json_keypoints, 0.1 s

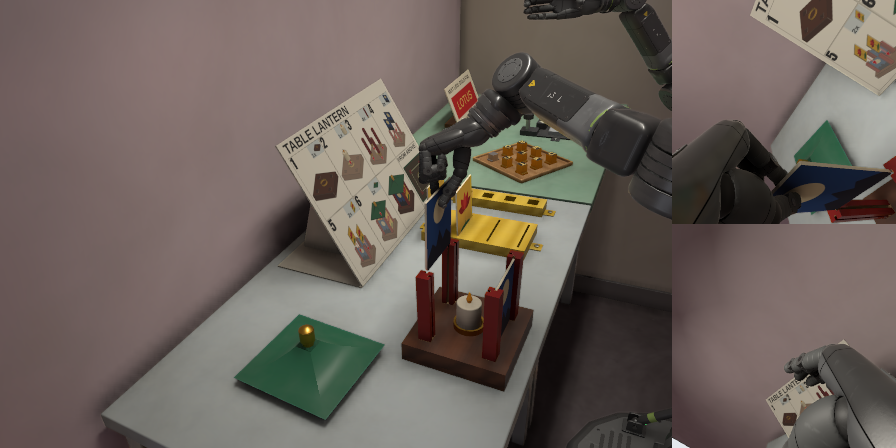R 442 -251 492, 16 99 3, 99 -17 3, 96, tips 15 -12 123, 21 106 124, 4 106 125, -13 107 122, -28 104 102. L 491 376 287, 3 43 -90, -100 -2 -4, 0, tips 15 -37 124, 17 -50 125, 6 -45 63, -10 -43 56, -22 -42 51. Base. Camera 199 1169 725, 46 -74 -49, -87 -48 -9
{"right": {"points": [422.5, -369.6, 489.2, 385.0, -241.7, 490.6, 499.4, -260.9, 493.9], "thumb": [14.9, -12.0, 123.1], "index": [21.1, 105.6, 124.2], "middle": [3.9, 106.3, 125.3], "ring": [-12.5, 106.7, 121.6], "little": [-28.1, 104.4, 102.2]}, "left": {"points": [488.1, 324.0, 394.8, 481.3, 375.6, 286.2, 501.3, 376.0, 287.0], "thumb": [15.5, -37.3, 124.5], "index": [16.8, -50.5, 125.2], "middle": [6.4, -45.1, 62.6], "ring": [-10.0, -42.6, 56.0], "little": [-21.9, -41.6, 51.2]}, "base": [0.0, 0.0, 0.000]}

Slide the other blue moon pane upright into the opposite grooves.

{"right": {"points": [422.6, -369.7, 489.2, 385.1, -241.8, 490.6, 499.5, -260.9, 493.9]}, "left": {"points": [488.8, 324.5, 389.2, 481.5, 376.1, 280.7, 501.4, 376.7, 281.4], "thumb": [19.5, -52.3, 119.5], "index": [17.8, -44.9, 122.2], "middle": [6.5, -44.4, 63.3], "ring": [-10.5, -42.1, 56.5], "little": [-21.6, -41.5, 51.2]}, "base": [0.0, 0.1, 0.000]}
